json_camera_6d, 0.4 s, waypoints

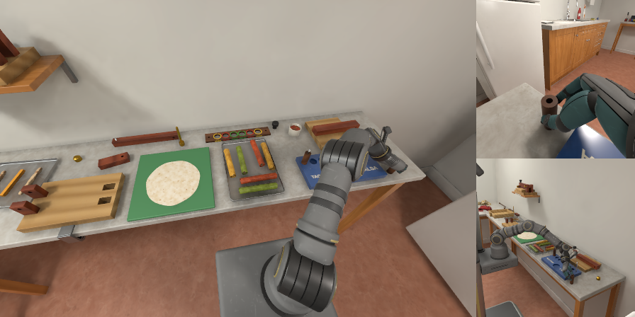R 625 31 744, 59 21 78, 50 66 -56, 9, tips 12 23 104, 13 53 106, 6 37 58. Base. Head -10 50. Camera 630, 0 -64 -77
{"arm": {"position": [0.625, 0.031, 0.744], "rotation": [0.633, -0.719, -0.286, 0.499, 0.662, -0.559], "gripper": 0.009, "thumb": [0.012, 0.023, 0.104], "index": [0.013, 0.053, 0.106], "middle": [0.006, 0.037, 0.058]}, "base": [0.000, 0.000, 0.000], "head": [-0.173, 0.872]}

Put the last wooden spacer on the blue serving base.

{"arm": {"position": [0.625, 0.028, 0.741], "rotation": [0.633, -0.719, -0.286, 0.499, 0.662, -0.559], "gripper": 0.000, "thumb": [0.015, 0.037, 0.100], "index": [0.015, 0.039, 0.100], "middle": [0.006, 0.037, 0.055]}, "base": [0.000, 0.000, 0.000], "head": [-0.171, 0.872]}
